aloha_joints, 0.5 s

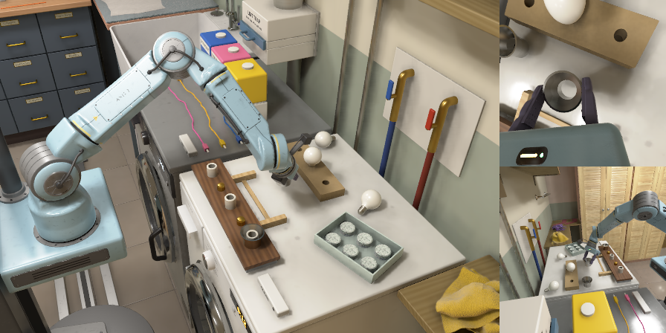R joints -12 55 -52 101 76 76 41, 655 -125 65, 53 32 -79, 51 -86 -1, 57. Torso joints 522. Base. Camera 134 -1005 883, 32 72 -61, 91 -41 0
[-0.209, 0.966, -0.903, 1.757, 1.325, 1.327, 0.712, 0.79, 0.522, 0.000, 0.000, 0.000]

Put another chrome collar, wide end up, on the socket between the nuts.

[-0.492, 0.815, -1.202, 2.301, 1.651, 1.089, 0.882, 0.71, 0.522, 0.000, 0.000, 0.000]
